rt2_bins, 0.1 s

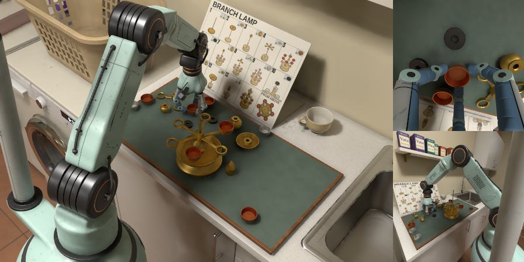R 502 155 42, -1 0 -100, 13 99 0, 39, tips 0 -29 146, 23 13 145, -24 15 146. Base. Camera -315 -627 1014, 53 49 -69, 68 -73 0

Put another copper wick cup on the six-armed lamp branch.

0 119 124 140 128 128 126 211 128 128 128 128 128 128 128 128 128 128 128 128
